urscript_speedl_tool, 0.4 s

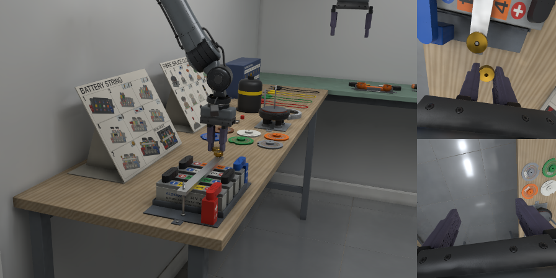R 456 93 1559, 0 100 0, -94 0 34, 94. L 38 426 1351, -1 100 0, -94 0 33, 25. Base. Camera 516, 1 29 96, 100 -3 0

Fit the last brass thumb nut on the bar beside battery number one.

speedl(in_tool([0.000, 0.000, 0.000, 0.00, 0.00, 0.00]), a=5) # right
rq_move(0) # right
speedl(in_tool([0.143, -0.100, -0.070, 0.00, 0.01, -0.89]), a=5) # left
rq_move(255) # left
set_base([0.000, 0.000, 0.000])
